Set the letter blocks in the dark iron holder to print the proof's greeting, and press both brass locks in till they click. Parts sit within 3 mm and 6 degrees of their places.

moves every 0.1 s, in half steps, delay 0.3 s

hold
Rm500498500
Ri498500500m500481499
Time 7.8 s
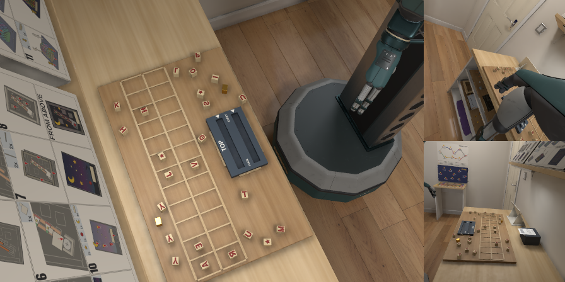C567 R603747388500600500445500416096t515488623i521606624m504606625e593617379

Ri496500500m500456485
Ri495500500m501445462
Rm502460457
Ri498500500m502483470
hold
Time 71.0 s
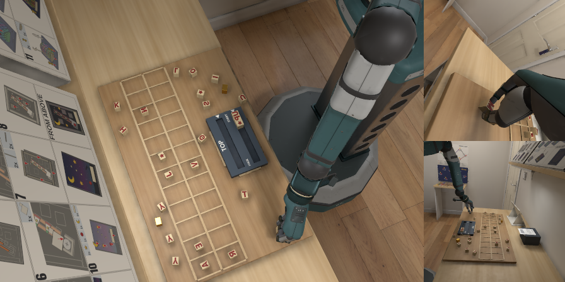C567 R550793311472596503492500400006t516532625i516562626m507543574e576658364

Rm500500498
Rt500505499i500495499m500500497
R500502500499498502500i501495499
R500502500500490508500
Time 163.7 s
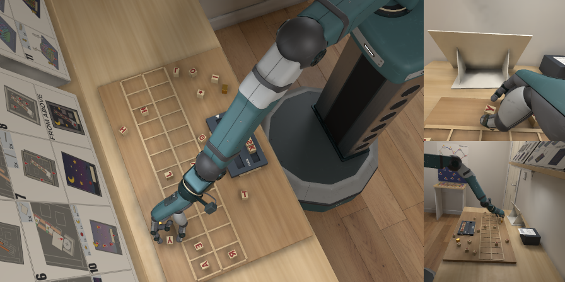C567 R478790304505582442400500491020t515522625i515571626m506544574e547684379

R500494492543446517500
R502494492540444521500
R504494493534444525500
R506494494531442528500
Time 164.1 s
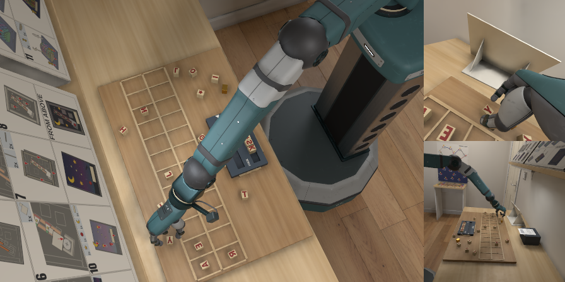C567 R478789304510597478410500457020t515522625i515571626m506544574e547683378

R508496494528442530500
R508496496525444533500
R507498498520446538500
R509498499519446541500
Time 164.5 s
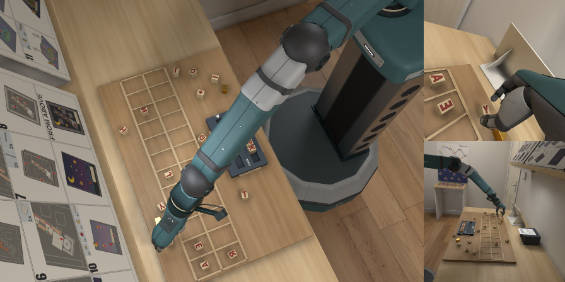C567 R479788303494600504436500423020t515522625i515571626m506544574e549685377

R510500501515450546500
R510502503512454548500
R508504502508464542500
R506506502504474533500
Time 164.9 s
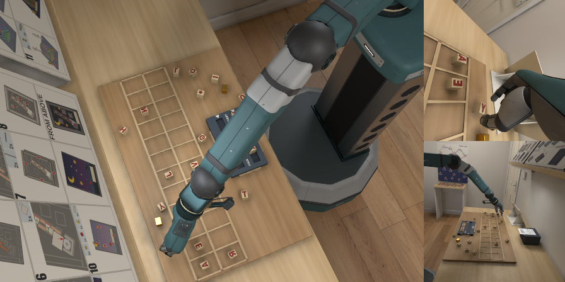C567 R479787303462592511471500404020t515522625i515571626m506544574e550682375

R503504503502486520500
R501502503
hold
hold
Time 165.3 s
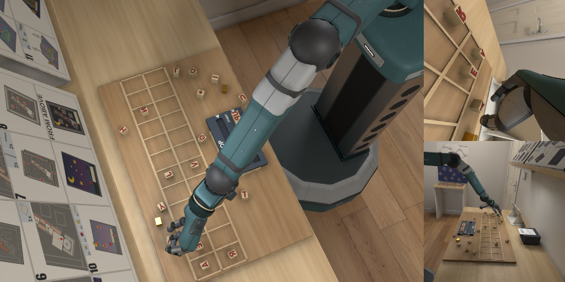C567 R480787303436577503495500400020t515522625i515571626m506544574e552679374

R498512499499498504500
R498524499500496508500
R500526500500496506500
R500520500t500507500i500493500
R500510500
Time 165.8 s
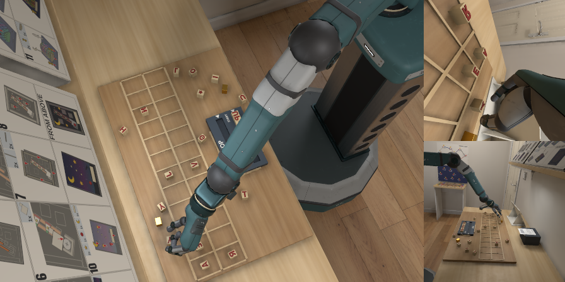C567 R479788303434575502497500400020t515522625i515571626m506544574e552680374

Rt500506500i500492500
Rt500505500i500492500
Rt500505500i501492500
Rt500501499i500496499
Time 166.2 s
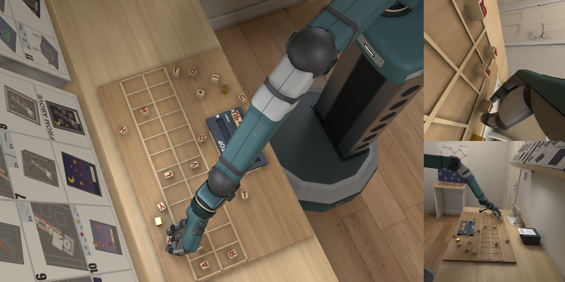C567 R479792303432573501498500400013t515527625i515566626m506544574e552685374

Rt501503499i501495498m500500499
R500502500m500500498
R500502500501502498500m500500497
R498500499500508487500
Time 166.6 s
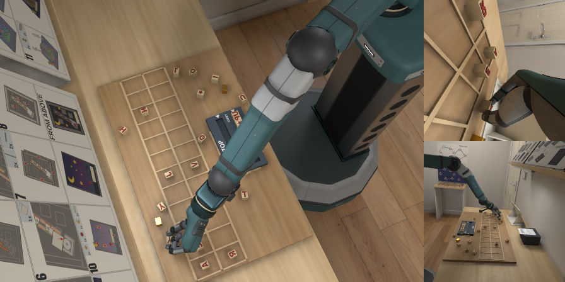C567 R479792303432573501498500400008t515529625i515561627m506544574e552685374

R496498499499514477500
R496498499497522470500
R496498499494528465500
R496498499492530464500
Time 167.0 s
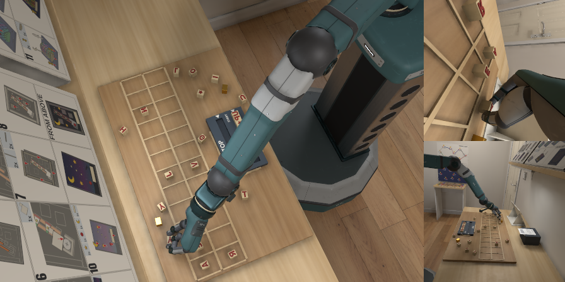C567 R479793303435576502496500400009t515529625i516560626m506544572e551685374

R494498498492532466500
R494498498491534468500
R494498498488536471500
R496498499487536473500
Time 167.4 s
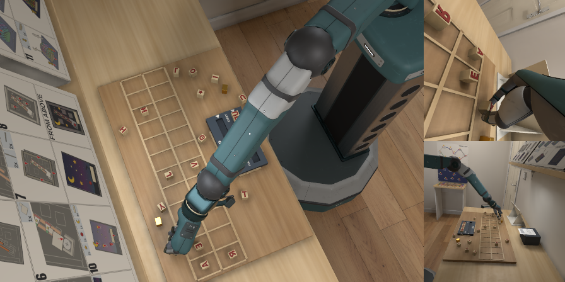C567 R479793303457590510477499403009t515529625i516560626m506544571e551686375

R497498501487536475500
R496500501484538476500
R496500501482538478500
R497500501481538480500
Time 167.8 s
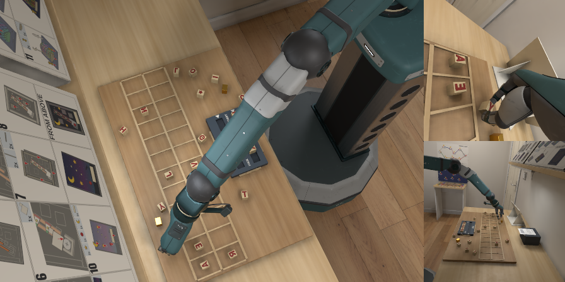C567 R479793303481598510452500412009t515529625i516560626m506544571e550689376

R497500503481538481500
R496502505478538483500
R499502504478538485500
R499502504476538484500
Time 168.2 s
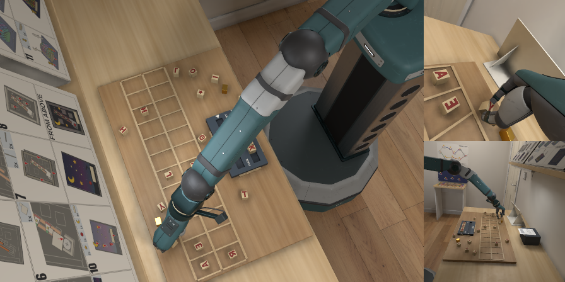C567 R479793303499600500429500429009t515529625i516560626m506544571e549690376

R499502504475536486500
R500502506473536487500
R500502506470534489500
R501502504471530491500
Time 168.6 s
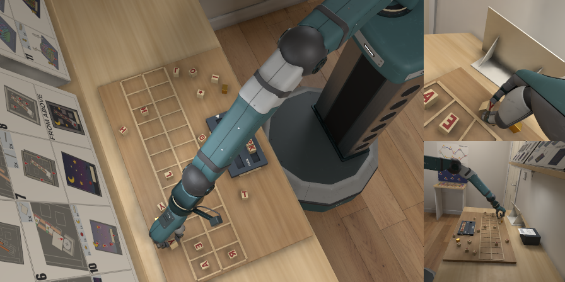C567 R479793303510598482412500452009t515529625i516560626m506544571e548688377

R501498504476524495500
R503478505
R508458509
R528454530504496501500
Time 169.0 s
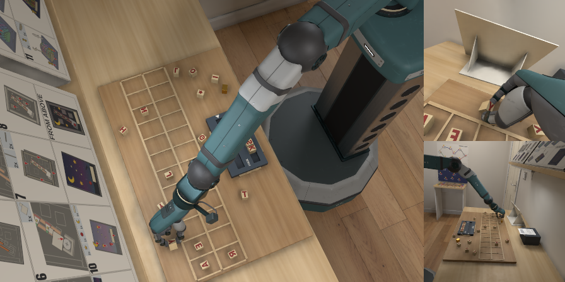C567 R479793303510591460403500476009t515529625i516560626m506544571e547686378

R550466553508494500500
R563476566510492501500
R570486572510492501500
R572488572508492500500
